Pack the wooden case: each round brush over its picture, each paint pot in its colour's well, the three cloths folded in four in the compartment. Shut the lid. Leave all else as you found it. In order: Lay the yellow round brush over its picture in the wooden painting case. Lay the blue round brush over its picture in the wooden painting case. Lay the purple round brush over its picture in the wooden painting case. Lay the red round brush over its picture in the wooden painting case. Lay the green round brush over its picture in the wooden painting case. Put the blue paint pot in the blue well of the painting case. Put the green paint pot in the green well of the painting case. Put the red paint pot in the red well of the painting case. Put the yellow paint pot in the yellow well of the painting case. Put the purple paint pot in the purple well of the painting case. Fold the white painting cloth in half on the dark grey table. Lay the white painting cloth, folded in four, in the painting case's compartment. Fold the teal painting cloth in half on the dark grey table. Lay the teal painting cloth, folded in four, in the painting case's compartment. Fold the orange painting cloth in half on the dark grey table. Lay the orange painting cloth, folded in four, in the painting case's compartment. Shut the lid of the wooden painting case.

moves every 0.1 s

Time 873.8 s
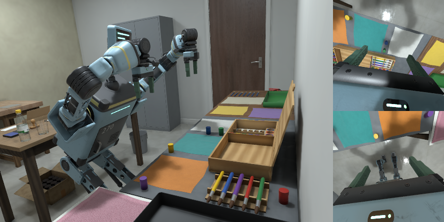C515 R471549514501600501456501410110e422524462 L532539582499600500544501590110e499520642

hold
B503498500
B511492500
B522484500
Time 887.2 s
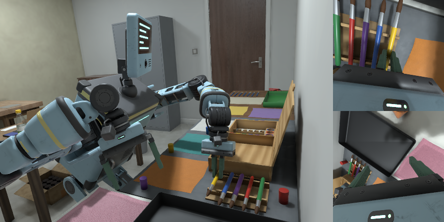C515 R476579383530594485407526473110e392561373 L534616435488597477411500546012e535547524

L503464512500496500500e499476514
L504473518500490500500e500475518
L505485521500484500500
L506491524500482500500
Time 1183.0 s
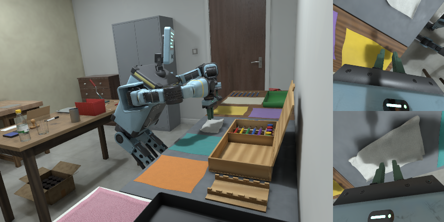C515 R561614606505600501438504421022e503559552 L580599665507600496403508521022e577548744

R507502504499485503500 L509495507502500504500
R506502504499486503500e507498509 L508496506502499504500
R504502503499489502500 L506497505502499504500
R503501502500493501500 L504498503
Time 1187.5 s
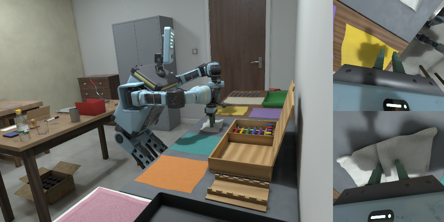C515 R564626607501600500458501409038e506566555 L584597668501600500402501520022e576548745

hold
R500504500500500501497
hold
R500503500499500500497
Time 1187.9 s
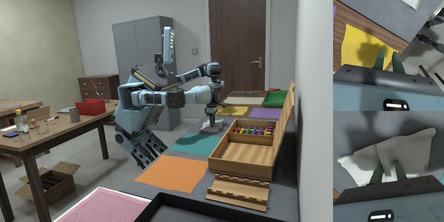C515 R564626607500600500458500409032e506566555 L584597668501600500402501520022e576548745

hold
R499504500500500500497
hold
R499504499500500501497
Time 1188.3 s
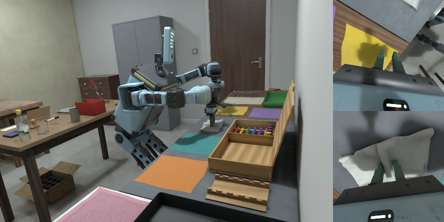C515 R564626607501600500458500409027e506566555 L584597668501600500402501520022e576548745

hold
R500504500500500501497
hold
R499504499500500500497
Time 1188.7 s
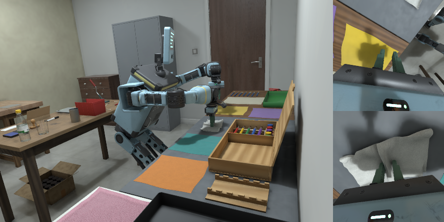C515 R564626607500600500458500409022e506566555 L584597668501600500402501520022e576548745

hold
R500504500500500500497
hold
R500503500500500501497
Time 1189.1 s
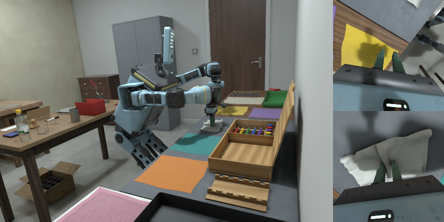C515 R564626606501600500458500409018e506566555 L584597668501600500402501520022e576548745

hold
R500504501500500500497
hold
R500504500500500500497
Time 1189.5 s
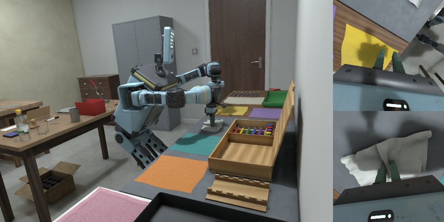C515 R564626607500600500457500410013e506566555 L584597668501600500402501520022e576548745

hold
R499504500500500501497
hold
R499504499500500500497
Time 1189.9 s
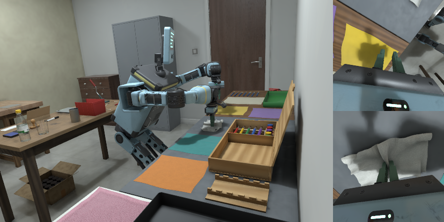C515 R564626607500600500457500410007e506566556 L584597668501600500402501520022e576548745

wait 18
R500501500
hold
R500499499
R499496499
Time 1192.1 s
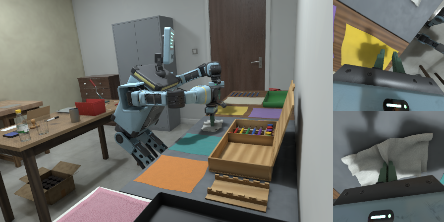C515 R564626607500600500457500410003e506566555 L584597668501600500402501520022e576548745

R500493500
R500490500
R500489500
R500488500500500501500
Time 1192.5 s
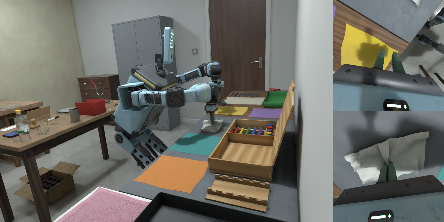C515 R563622606500600500457500410003e506564555 L584597668501600500402501520022e576548745

R500488500
R500488500
R500487500
R501488500
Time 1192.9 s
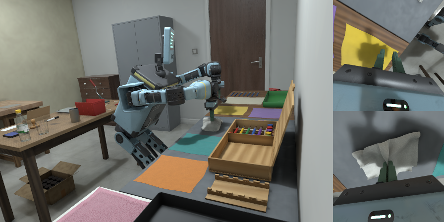C515 R563617606499600500457500410003e506561556 L584597668501600500402501520022e576548745

R501490500
R500493499
hold
hold
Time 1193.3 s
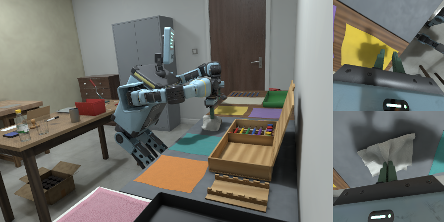C515 R564613606499600500457500410003e506560556 L584597668501600500402501520022e576548745

hold
R500499501
R500497501
R500494500
R500492500
